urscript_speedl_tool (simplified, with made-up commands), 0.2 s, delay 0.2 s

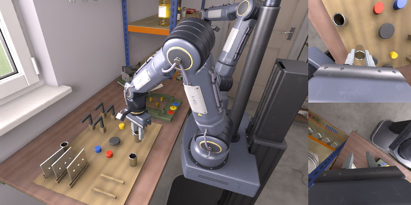R 301 368 1160, 0 100 0, 29 0 -96, 40. L -60 545 592, 0 100 0, -73 0 68, 30. Base. Camera 1482, 1 54 84, 100 -2 0

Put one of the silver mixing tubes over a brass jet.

right: speedl(in_tool([0.000, 0.000, 0.000, 0.00, 0.00, 0.00]), a=5)
right: rq_move(162)
left: speedl(in_tool([-0.187, 0.119, -0.039, -0.02, -0.02, -0.10]), a=5)
left: rq_move(255)
set_base([0.000, 0.000, 0.00])
